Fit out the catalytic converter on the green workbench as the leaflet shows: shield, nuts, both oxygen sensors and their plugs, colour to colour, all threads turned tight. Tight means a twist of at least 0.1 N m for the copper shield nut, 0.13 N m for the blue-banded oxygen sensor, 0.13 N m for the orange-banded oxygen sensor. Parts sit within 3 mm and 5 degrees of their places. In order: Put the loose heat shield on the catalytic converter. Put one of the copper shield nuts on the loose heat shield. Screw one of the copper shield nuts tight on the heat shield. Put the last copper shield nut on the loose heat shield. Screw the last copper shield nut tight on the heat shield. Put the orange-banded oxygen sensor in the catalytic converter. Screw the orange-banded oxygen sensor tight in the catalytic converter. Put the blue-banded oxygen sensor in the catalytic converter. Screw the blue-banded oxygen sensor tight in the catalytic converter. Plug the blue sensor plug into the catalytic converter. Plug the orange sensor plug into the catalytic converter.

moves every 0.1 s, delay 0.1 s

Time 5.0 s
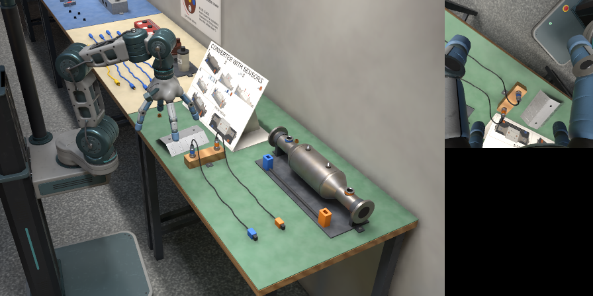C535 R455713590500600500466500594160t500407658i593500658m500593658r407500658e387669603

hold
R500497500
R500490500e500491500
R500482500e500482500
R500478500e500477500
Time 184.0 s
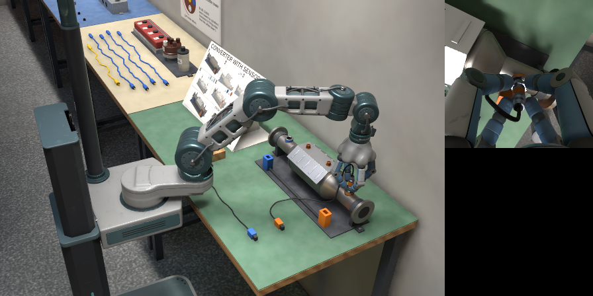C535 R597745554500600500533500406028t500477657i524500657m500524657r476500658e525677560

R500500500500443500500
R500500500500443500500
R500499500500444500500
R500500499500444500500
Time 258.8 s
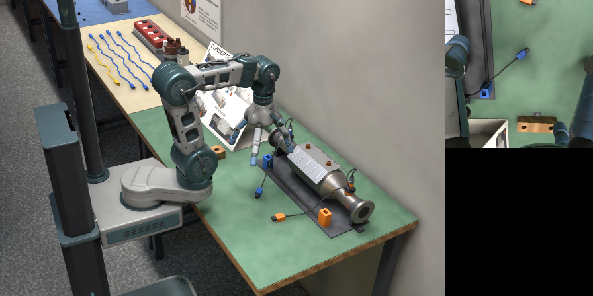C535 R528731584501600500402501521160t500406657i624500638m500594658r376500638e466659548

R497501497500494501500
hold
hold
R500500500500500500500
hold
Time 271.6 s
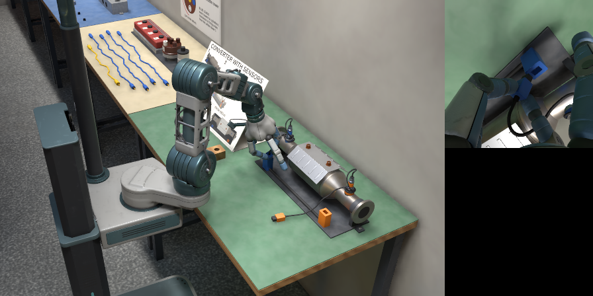C535 R538755608529596505584472546012t500485657i598500655m500517657r401500655e481658557

R501497513482503502500
R501499514480503502500
R501500514480503501500
R500501514481503501500
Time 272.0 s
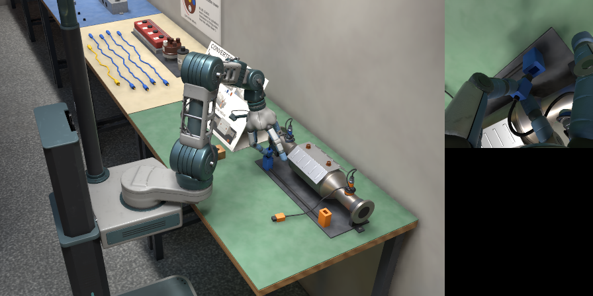C535 R538754612525595480586487549012t500485657i598500655m500517657r401500655e486661577

R500502514482502501500
R500502510487502500500
R499502507491501500500
hold
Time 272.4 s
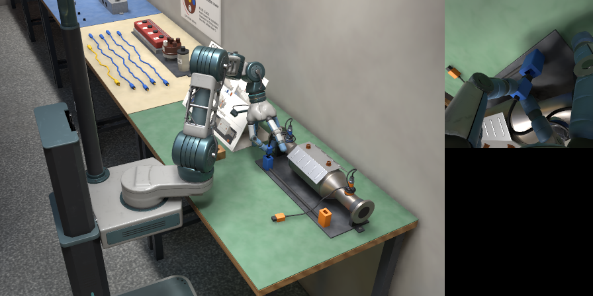C535 R538754617523589460588499548012t500485657i598500655m500517657r401500655e489666595

hold
hold
R500500500
hold
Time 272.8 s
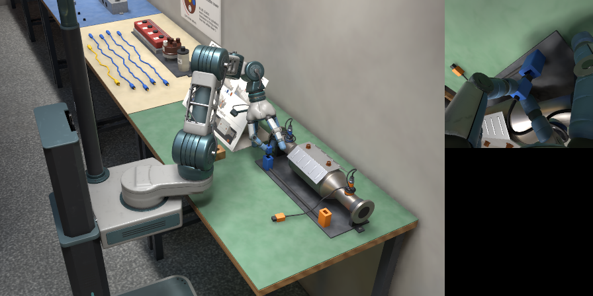C535 R538754617523588458588500548012t500485657i598500655m500517657r401500655e489666597

R500501501499501500500t500510495i499500500m500484492r501500500
R501502500498501500500t500508496m500487493
R501504501498500501500m500488494
R501505501498500501500t500507497m500489495
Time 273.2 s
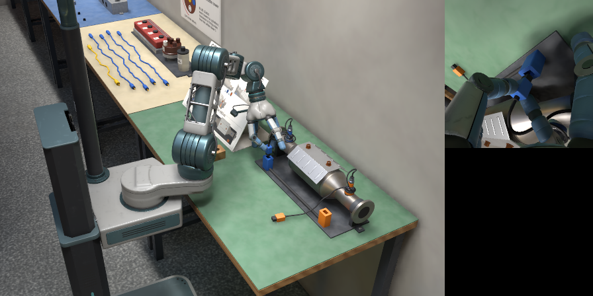C535 R538755617522587456588501547013t500485657i597500656m500517657r402500656e489667599

R501505501t500506497m500490495
R501504500
R501503500m500491495
R500502499i501500500m500491496r499500500
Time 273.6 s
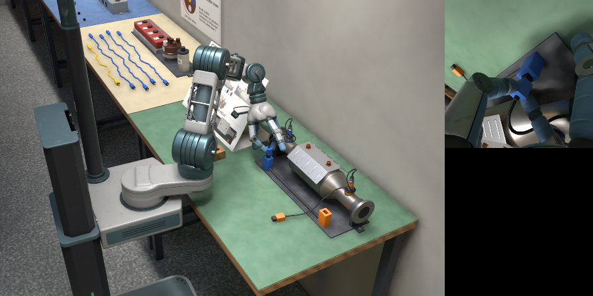C535 R538757617522587455588502547013t500485657i597500656m500517658r403500656e490668600

R500502500
R500502500t500505498i502500499r498500499
R500502501i502500499r498500499
R500503501i502500499
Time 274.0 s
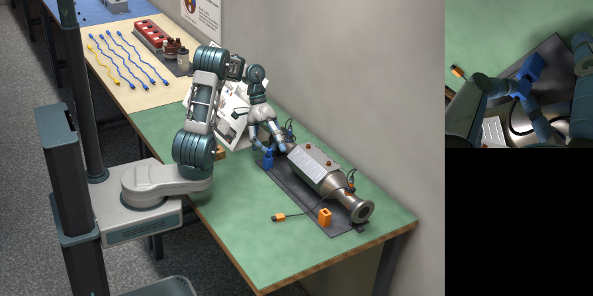C535 R538757617522587455588502547013t500485657i599500655m500518658r401500655e490668600

Ri502500499m500491496r498500499
R500502500
hold
hold
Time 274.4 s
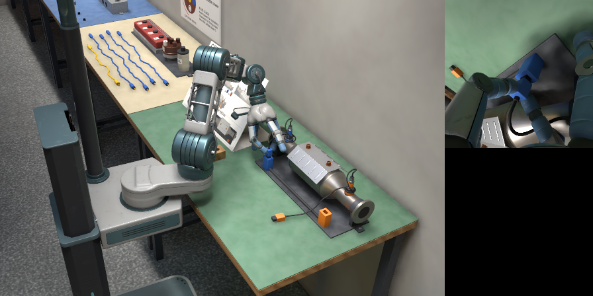C535 R538758618522587455588502547013t500485657i601500654m500517658r399500654e490668601

Rt500512493i504500498m500480489r495500498
Rt500522486i505500497m500466477
Rt500530478i502500499m500455463r499500499
Ri498500501
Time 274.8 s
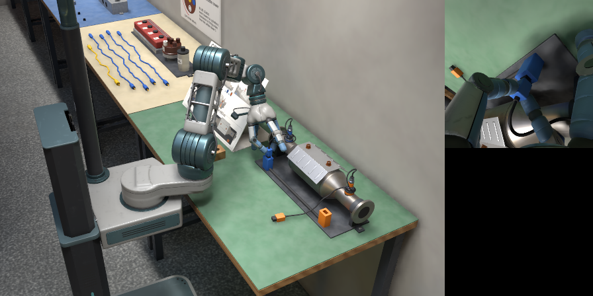C535 R538758618522587455588502547011t500486656i604500652m500517657r395500652e490668601

Ri495500503r502500501
R500501500i495500503r505500502
R500503500t500528480i496500502r505500503
R500506500
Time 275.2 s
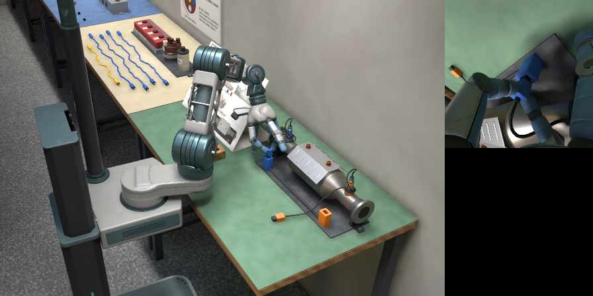C535 R538758618522587455588502547011t500487655i600500655m500517657r399500654e490668601

R500507500
R500508500
R500509500
R500510499
